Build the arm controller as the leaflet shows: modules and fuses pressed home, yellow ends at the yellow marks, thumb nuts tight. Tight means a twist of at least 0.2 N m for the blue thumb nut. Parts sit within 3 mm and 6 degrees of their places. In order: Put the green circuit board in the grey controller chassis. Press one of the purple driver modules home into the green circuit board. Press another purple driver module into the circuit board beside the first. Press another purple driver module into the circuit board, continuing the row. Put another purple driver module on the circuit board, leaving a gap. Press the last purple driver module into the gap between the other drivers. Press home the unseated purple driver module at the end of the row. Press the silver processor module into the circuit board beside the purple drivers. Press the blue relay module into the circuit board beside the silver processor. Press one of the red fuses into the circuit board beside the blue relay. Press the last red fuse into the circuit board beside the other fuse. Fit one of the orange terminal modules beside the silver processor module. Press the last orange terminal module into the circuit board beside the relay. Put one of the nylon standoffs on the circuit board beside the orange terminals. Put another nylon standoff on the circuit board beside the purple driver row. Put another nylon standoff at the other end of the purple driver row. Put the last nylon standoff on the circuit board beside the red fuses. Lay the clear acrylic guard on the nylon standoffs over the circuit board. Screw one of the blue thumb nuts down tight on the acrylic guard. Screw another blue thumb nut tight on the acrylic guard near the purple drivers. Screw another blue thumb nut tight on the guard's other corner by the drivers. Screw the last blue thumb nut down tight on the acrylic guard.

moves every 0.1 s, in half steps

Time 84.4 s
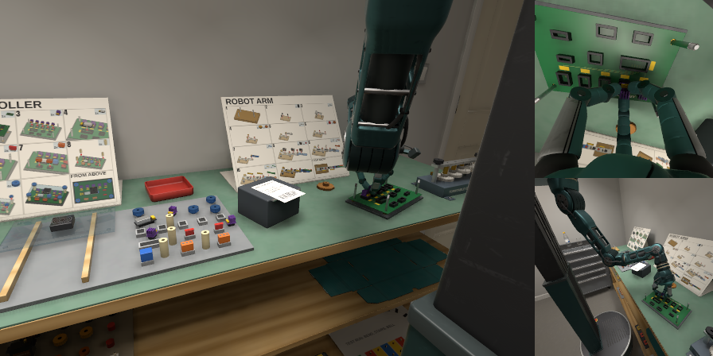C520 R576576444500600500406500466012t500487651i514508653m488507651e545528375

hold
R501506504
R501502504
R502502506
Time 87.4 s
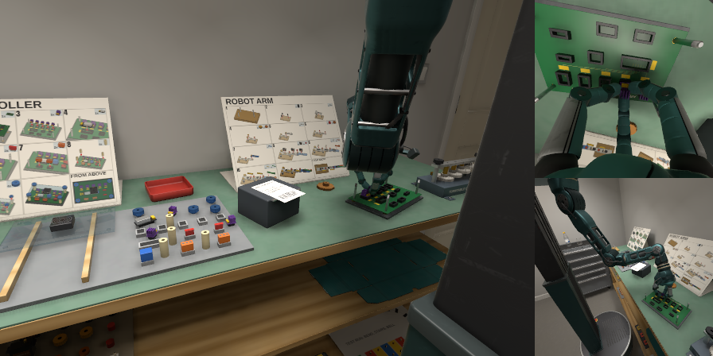C520 R576576445500600500406500466012t500487651i514508652m489506650e545528376

R501502504
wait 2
R501500502t500503499i493496497m504498498
R500500500t500501500i499500500m501500500
Rt500499500i501500500m499500500
Rt500498500i501501500m499501500
R500500500i502501500m498501500
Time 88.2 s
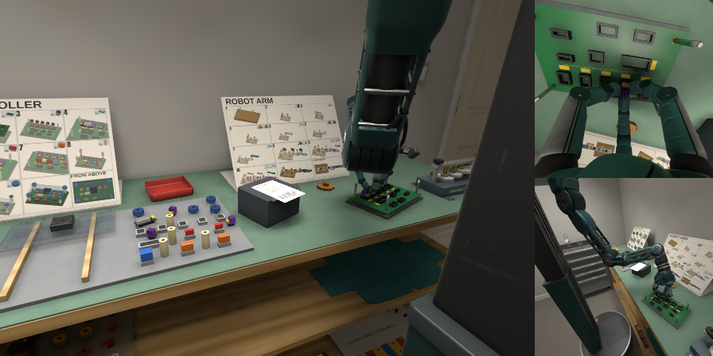C520 R576576445500600500406500466015t500485651i516509653m488507651e545529375

Rt500497500i502501500m497502500
R500492500i503502500
R500484500t500497500i502501499m497502500
R500480500t500497501i501501500m497502501
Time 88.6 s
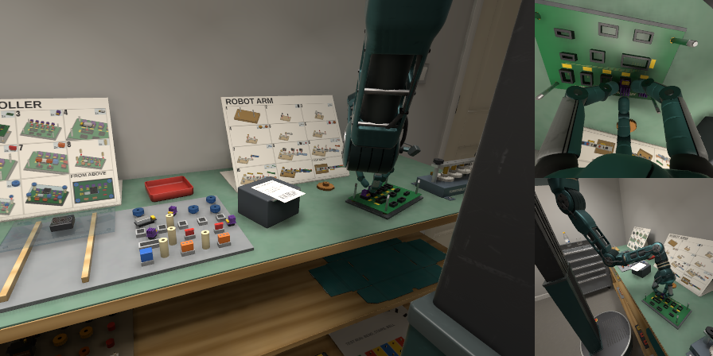C520 R576574445500600500406500466022t500482651i519511652m485509651e545528375

R502480499t500497501m497502501
R502488499m497502501
Rt500498500m498501501
Rt500499500
hold
Rt500502500i497498500m502499500
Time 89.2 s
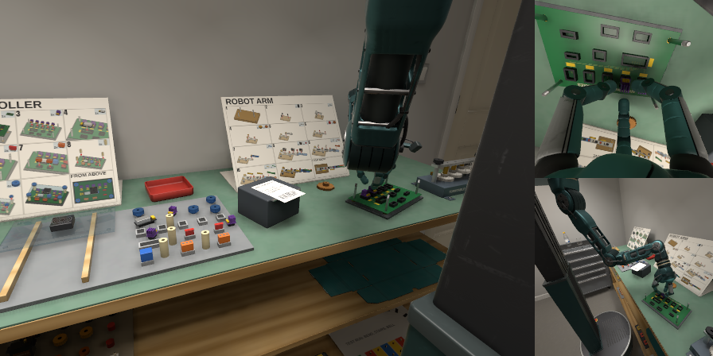C520 R576572445500600500406500466027t500479652i519511653m482511652e545528376

Rt500504500i495497500m504498500
Rt500504500
R498500501t500504500i495497500m504498500
Rt500504500i495497500m504498500
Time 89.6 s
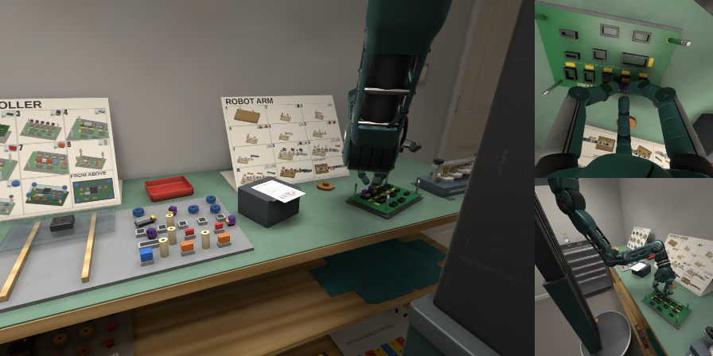C520 R576572445500600500406500466016t500483652i514508653m486508652e545528376

Rt500504500i495497500m504498500
Rt500504500i495497499m504498500
Rt500504500i499499499m504497500
R500502500t500504500m504497500
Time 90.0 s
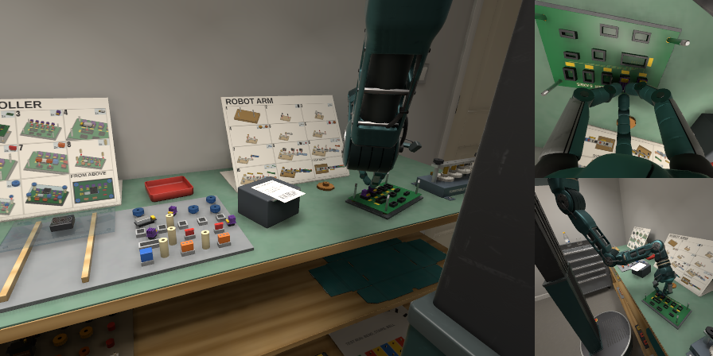C520 R576572445500600500406500466006t500488652i510506652m490506653e545528376

R500506500t500504500m505497500
R500508500t500504500m505497500
R500512500t500504500
R501518498t500501500m502499499
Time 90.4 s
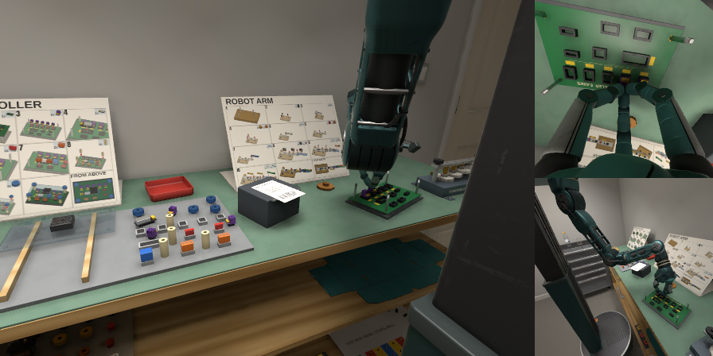C520 R576572446500600501406501465003t500492653i511506652m493504653e545528376

R503522495t500503498i495497498m506497497
R503524495t500506496i491495496m510494494
R501526496t500508495i489494494m512493492
hold
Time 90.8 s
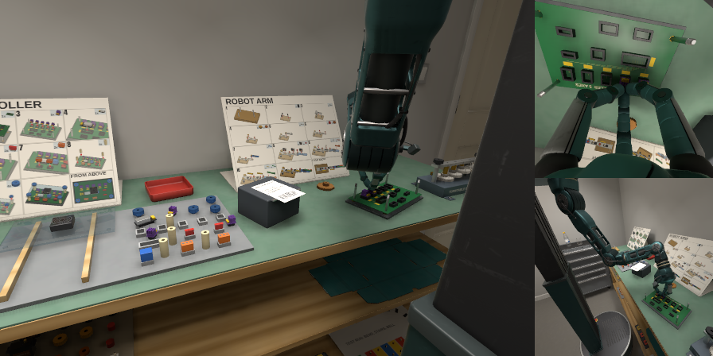C520 R575574445500600501406501466003t500492652i511506652m493504652e545528376

R503520497
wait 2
R503512497t500506497i490494495m510494494
R503504497t500499499i497498498m502499498
R504496499t500491500i504502500m493504500
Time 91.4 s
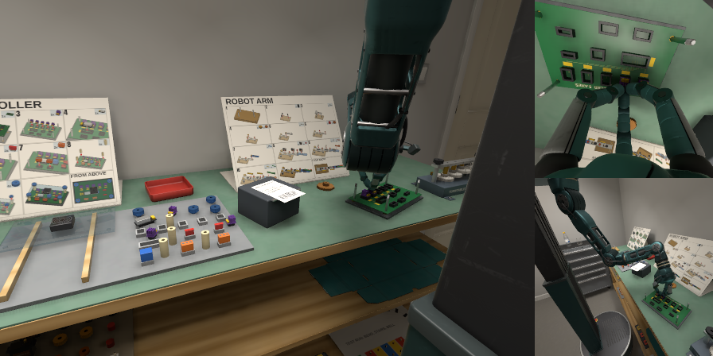C520 R576574445500600501406500466003t500491652i511506652m493504652e545528376

R502486499t500488500i507504500m489506500
R499470498500498500500t500490501i508505501m489506501
R490462495500496500500i505503501m493504501
R460452491500490500500
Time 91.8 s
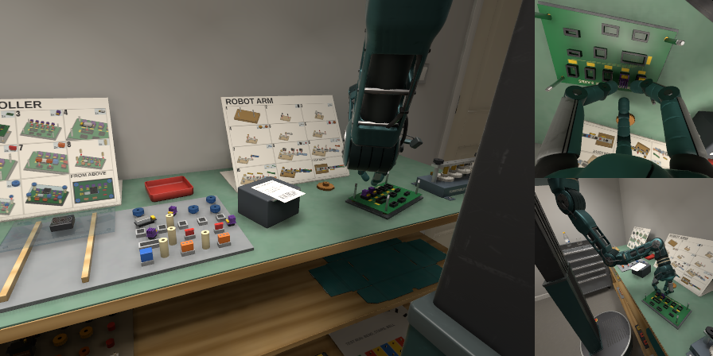C520 R575568445500600500407500464024t500480652i518510652m483510652e545528376

R429450486500482500500m499500500
R406468481498474501500
R390488475498470501500
R385498472498470501500
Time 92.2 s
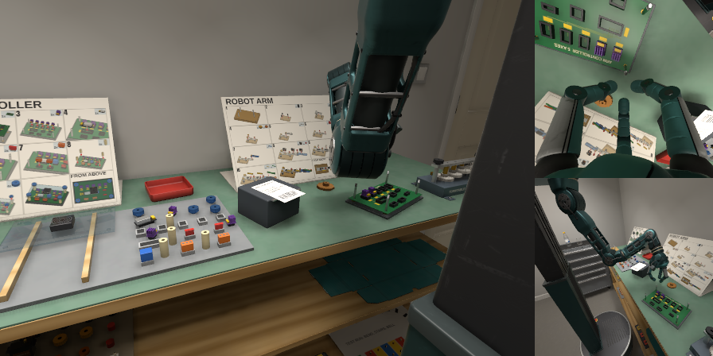C520 R556561441500600500414500448025t500480652i518510652m482510653e538531371

R385500472500470500500
R383500473501470502500
R383500473499470502500
R383502473499470502500
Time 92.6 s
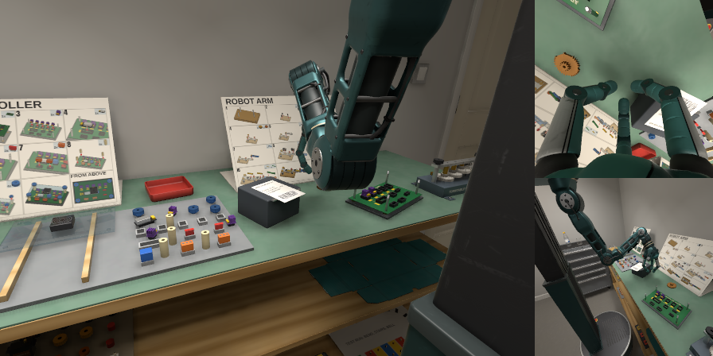C520 R531561435501600500428501430025t500480652i518510652m482510653e531533365

R381502472499470502500
R380500470499468502500
R382500469501470502500
R379500468501470502500
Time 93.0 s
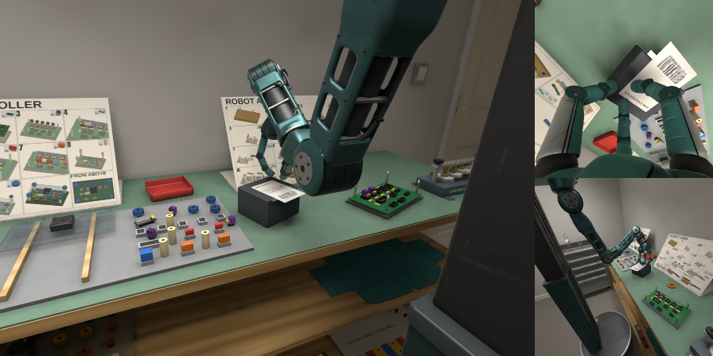C520 R505561428500600500446500416025t500480652i518510652m482510653e523533361

R377500468498470501500
R377500468498470501500
R379500466499470502500
R378500464501468502500
